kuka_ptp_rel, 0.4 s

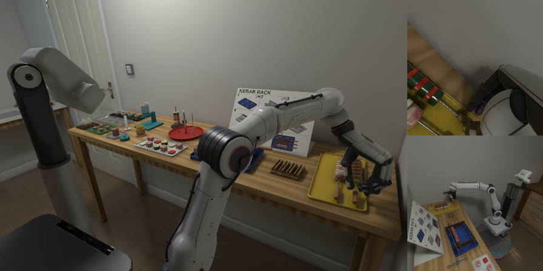R joints 25 17 75 -65 94 37, 549 -368 57, -14 1 -99, 2 -100 -1, 20, tips 21 38 177, 30 78 178, 6 82 178, -15 62 160, -29 59 138. Torso joints 228. Base. Camera -237 -270 529, 79 49 -38, 50 -86 -7

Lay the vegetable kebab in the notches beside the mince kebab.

PTP_REL {A1 -0.15, A2 -0.44, A3 1.95, A4 0.41, A5 -1.47, A6 1.66}
GRIP(20.5)
